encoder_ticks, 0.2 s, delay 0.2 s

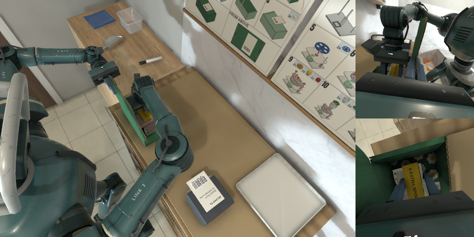R joints 97 -11 -105 68 -72 64 -9, 430 185 52, -2 25 -97, 99 -9 -4, 48. L joints 63 83 -77 104 -7 73 -104, 364 240 178, -9 -99 -8, -100 9 -4, 2. Torso joints 357. Base. Camera 215 -308 815, 35 40 -85, 78 -63 2
3154,1918,849,2821,1228,2772,1945,48,2763,2995,1177,3234,1963,2879,866,2,357,0,0,2048

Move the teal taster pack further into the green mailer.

3184,1923,874,2823,1246,2801,1944,52,2763,2995,1177,3234,1963,2878,865,0,357,0,0,2048
